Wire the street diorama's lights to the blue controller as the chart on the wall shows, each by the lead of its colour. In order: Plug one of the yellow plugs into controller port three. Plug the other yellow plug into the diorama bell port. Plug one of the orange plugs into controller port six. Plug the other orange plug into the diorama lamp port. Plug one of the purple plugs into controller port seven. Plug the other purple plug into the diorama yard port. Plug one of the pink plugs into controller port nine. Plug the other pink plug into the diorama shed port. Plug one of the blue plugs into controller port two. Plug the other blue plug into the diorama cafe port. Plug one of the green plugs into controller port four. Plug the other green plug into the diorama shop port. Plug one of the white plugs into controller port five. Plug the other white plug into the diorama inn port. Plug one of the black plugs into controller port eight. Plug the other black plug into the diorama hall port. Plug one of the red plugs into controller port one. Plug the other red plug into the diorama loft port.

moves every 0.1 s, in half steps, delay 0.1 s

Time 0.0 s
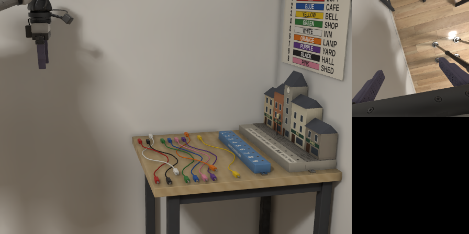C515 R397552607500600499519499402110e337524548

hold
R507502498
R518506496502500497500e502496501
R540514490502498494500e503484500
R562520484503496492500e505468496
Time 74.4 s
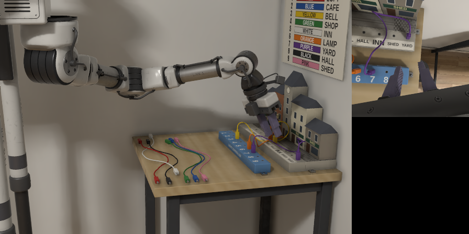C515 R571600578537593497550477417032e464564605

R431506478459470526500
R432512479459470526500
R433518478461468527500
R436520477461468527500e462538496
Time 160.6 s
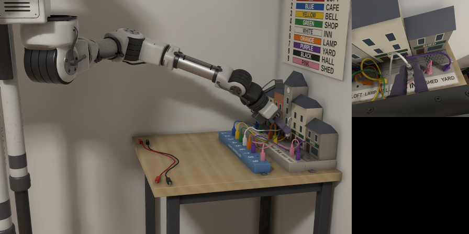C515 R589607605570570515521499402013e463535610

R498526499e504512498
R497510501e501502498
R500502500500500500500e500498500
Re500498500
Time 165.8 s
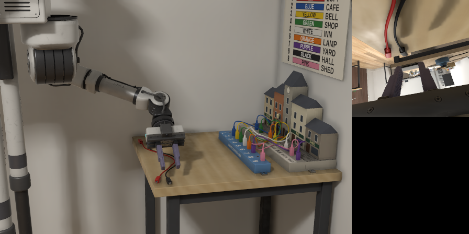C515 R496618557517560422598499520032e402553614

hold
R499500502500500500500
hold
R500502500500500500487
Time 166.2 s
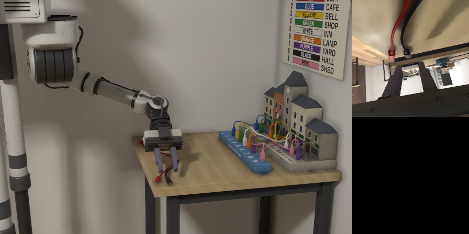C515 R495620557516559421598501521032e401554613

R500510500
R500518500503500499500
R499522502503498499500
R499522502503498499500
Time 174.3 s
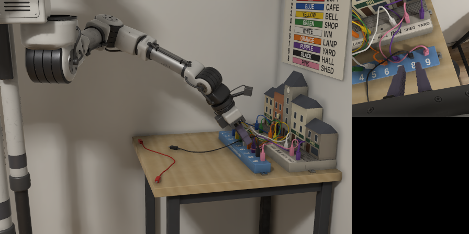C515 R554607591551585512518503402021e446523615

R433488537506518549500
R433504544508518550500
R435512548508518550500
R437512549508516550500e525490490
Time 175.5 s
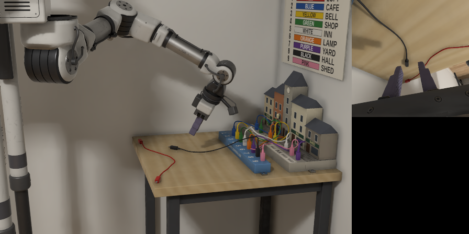C515 R512609620457587526468512406032e458515609

R451538542507516548500
R457542536507516543500
R466536526505512532500
R479526517504506519500
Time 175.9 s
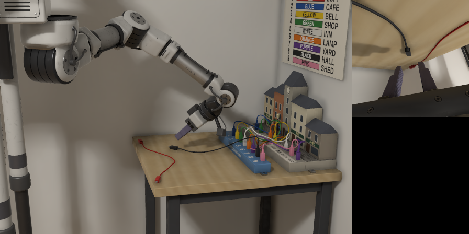C515 R502616629434566536454503411032e467525607

R490514508502504508500
Re508498496
hold
R500500500
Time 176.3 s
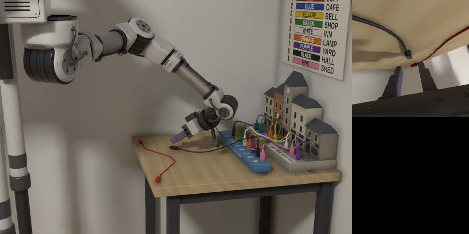C515 R499620631430559540451500413032e470528606

R500502500500500500487
R500514500501498498500
R498526499499498497500
R498532499
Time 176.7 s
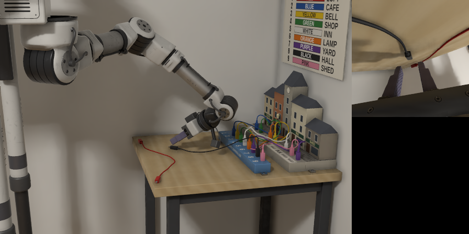C515 R499621631430559540451501413032e470529606

R498530499498500499500
R500518500
hold
hold
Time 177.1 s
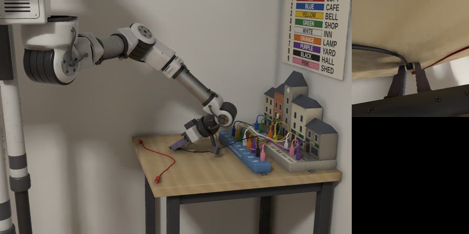C515 R498626631430560539452500412019e470533606

R501504498499500497481
hold
hold
hold
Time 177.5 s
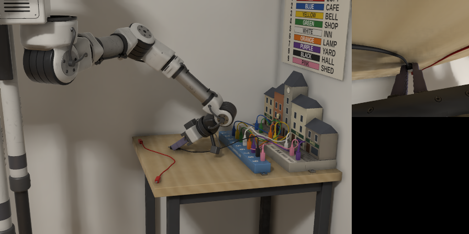C515 R498626631430560539452500412011e470533606

hold
hold
R503470502500500493500
R510436499499496487500e474438507
R531414489497490476500
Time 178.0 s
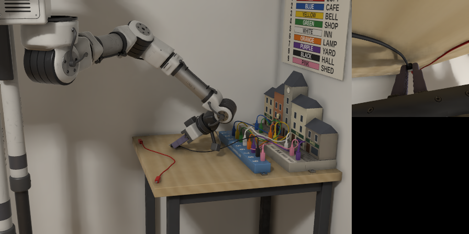C515 R499622631432563538452502412011e469531607

R559414476494488465500
R576422471495486461500
R586430468495486461500e490456493
R589436467495486461500e497462491
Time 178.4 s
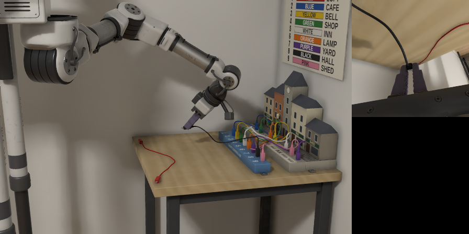C515 R512604626447579530462509408011e463517607

R590436466495486461500e496470492
R587438466493486460500e493476496
R587440469493486460500e499478494
R591446474493486460500e504486493
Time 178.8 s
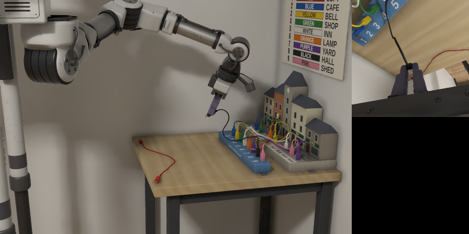C515 R531591618470593522475515404011e462510606

R597454480495486461500e509496494
R600466489495486461500e516504494
R605474497493486460500e520512494
R605480500494486458500e519518496
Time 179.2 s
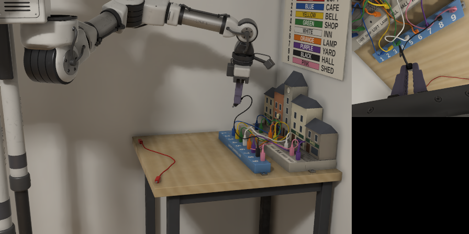C515 R552582615496599516490515402011e465509604

R604482502496486459500e522520495
R604482502496486459500e526520493
R603492500494486458500e522526495
R585524501494486458500e508536505
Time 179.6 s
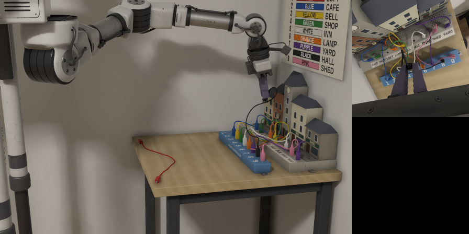C515 R575577615524596513505512401011e470513603

R563564503496486459500e493548517
R534594506496486459500e474556528
R511608505495486461500e465560532
R501610503494490472500e474556521
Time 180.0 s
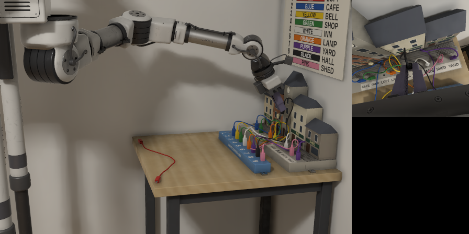C515 R586592616550585513518505402011e470522605

R500604500497496486500
R501580498
R498552499501500498500
R497524501
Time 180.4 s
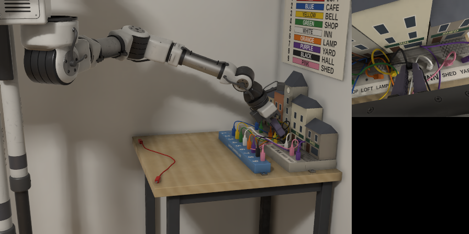C515 R587611615558580513522501402011e467533608

hold
hold
hold
R500486500
R499476497
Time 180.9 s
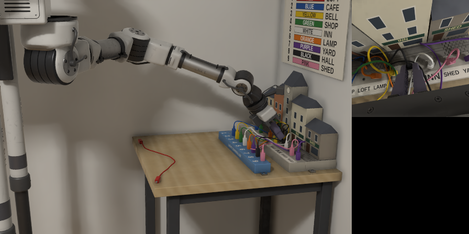C515 R586613616558580514522501402011e467535608

R495484485
R490502475e497484501
R490514482
R494518494
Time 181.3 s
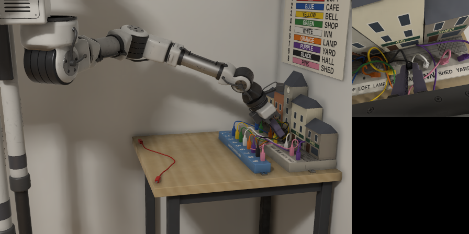C515 R585610613558580514522501402011e466532608

R496522499
R496520502
R494512513
R492504526
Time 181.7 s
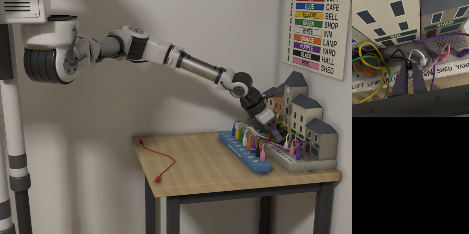C515 R584614612558580514522501402011e466534608

R492500533
R494500532
R497500519
R499500504
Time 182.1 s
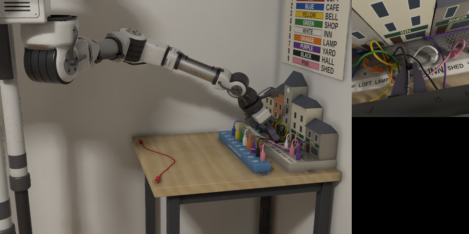C515 R583615618558580514522501402011e464536609

R504498493
R510498488
R514498485e517494492
R514498485
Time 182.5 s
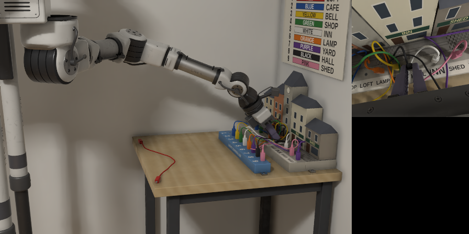C515 R584614618558580514522501402011e465536609

R508498491
hold
hold
R501504506
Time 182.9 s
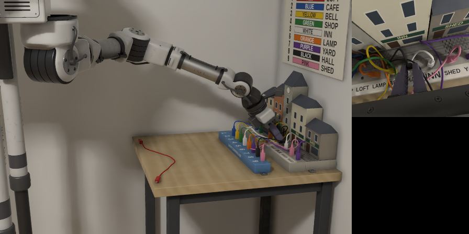C515 R586614616558580514522501402011e467535608

R503506509
R506504513
R507500514
R508500517
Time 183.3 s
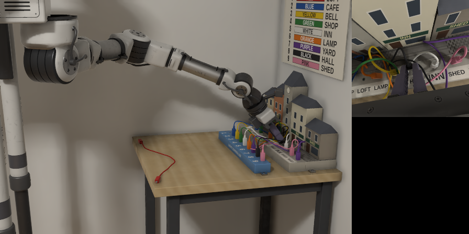C515 R586615618558580514522501402011e467537608

R507502514
R505500511
R502498501
R497498491
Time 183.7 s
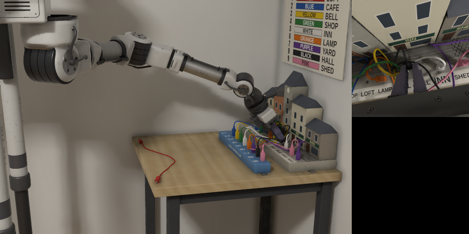C515 R588615620558580513522501402011e468538607

R492498483
R493496478
R493496478
R495498485e500488500
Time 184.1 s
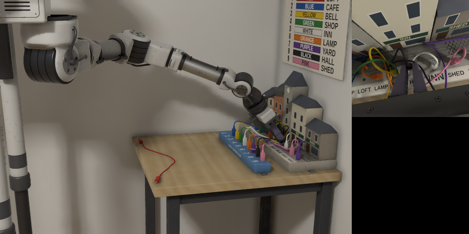C515 R586614617558580514522501402011e467537608

hold
R500500500
hold
R500496500
R498472499
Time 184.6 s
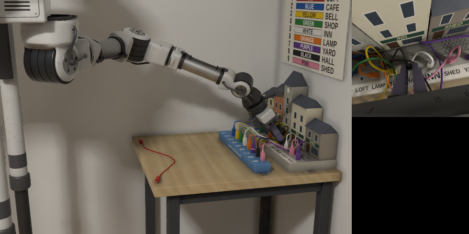C515 R586614615558580514522501402011e467535608

R496444499
R493424500e482456505
R491416499e481450504
R490416501e479450503
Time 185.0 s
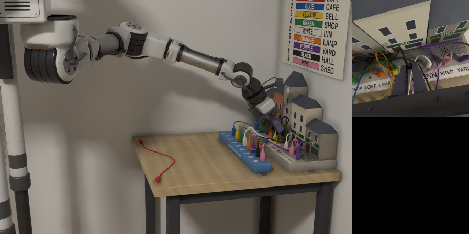C515 R585604615558580514522501402011e465530609

R485416505e476452503
R478418507e469454504
R473420511e466458504
R466424519e461462505
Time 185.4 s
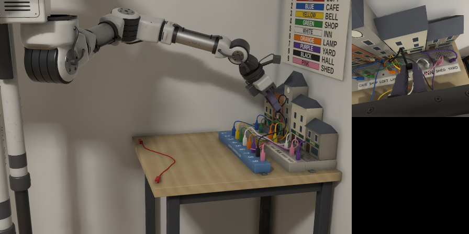C515 R582586616558580514522501402011e460519609

R462430528e455466506
R458444539
R453460553
R454480566
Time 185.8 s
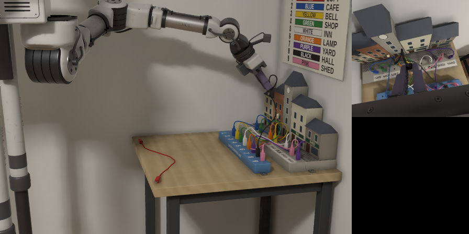C515 R574571622558580514522501402011e450512611

R464496570e466514511
R500520555e504524505
R536542536e542536499
R557554504e558536492
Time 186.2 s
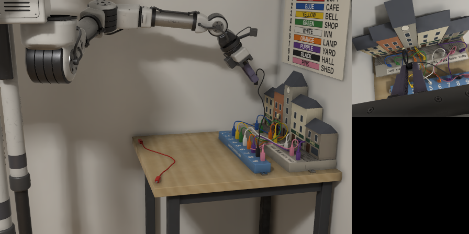C515 R568569635558580513522500402011e445515613

R556556477e554530490
R545552453e543518490
R536550442e535510490
R529554438e528508490
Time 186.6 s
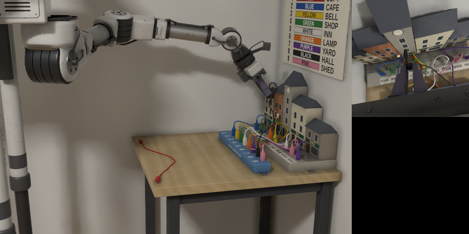C515 R579581632558580513522501402011e456522611

R523558439e528510490
R516562446
R512568456
R508576469
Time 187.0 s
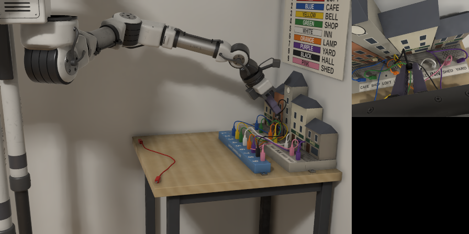C515 R584593619558580514522501402011e462524609

R507578483e518534495
R504564493
R502544497
R499522502
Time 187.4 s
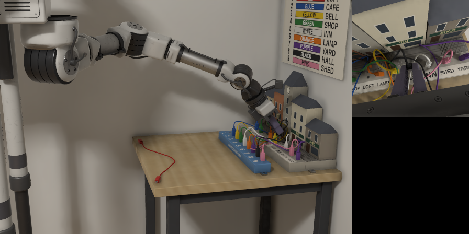C515 R585609615558580514522501402011e466532608

hold
R499500502
R500500500
R502498501500502500500
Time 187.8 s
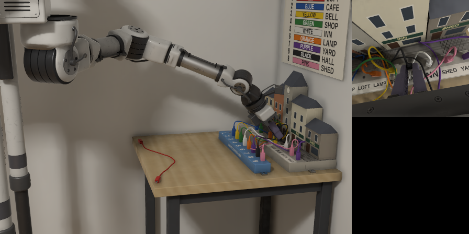C515 R585612615558580514522501402011e466534608

R505488503500512500500
R508482503500522500500
R501488491500528500500
R494502477500532500500
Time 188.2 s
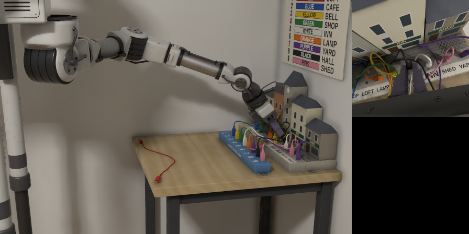C515 R586610615559580507511501401011e466535609

R493512481498532499500
R494518491498530499500e491536503
R494522501501528498500
R496518502501526498500
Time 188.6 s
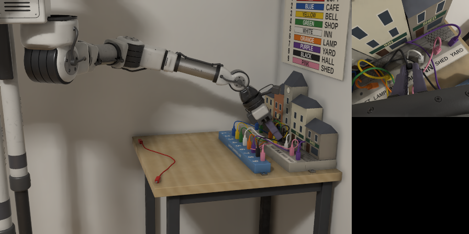C515 R585612612559580493488500401011e463541610

R493512514500516500500
R492504531
R489500538
R490502537
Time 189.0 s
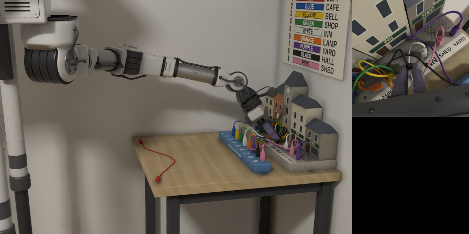C515 R583614616559580487478501402011e462547610

R495500523
hold
R507498493
R514498483e515490495
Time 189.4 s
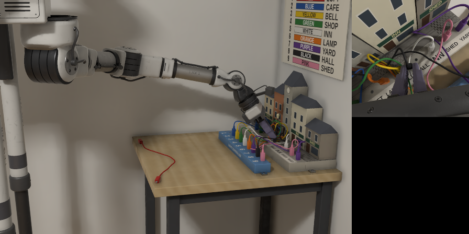C515 R582615620559580488478501402011e461549610

R517498478
R516498479
hold
R502500497
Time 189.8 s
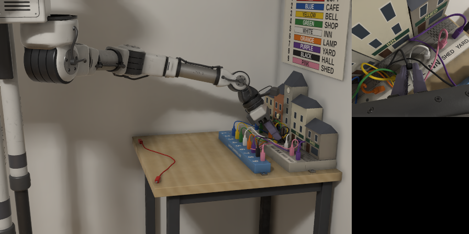C515 R586614616559580488479501402011e464547609

R500500500
hold
R500498500
R500488500
R502478501
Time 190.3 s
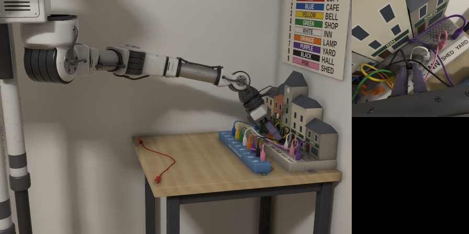C515 R586614616559580488479501402011e464547609

R501482513
R502498523
R502518518
R501528506
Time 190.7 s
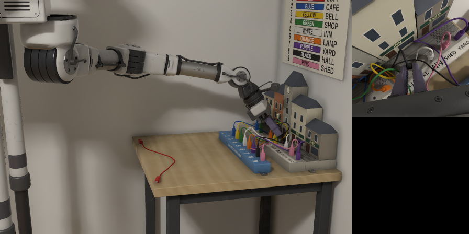C515 R586612619559580488478501402011e464547609

R501518498
R499506497
R495500485e492488504
R493500471e490482508
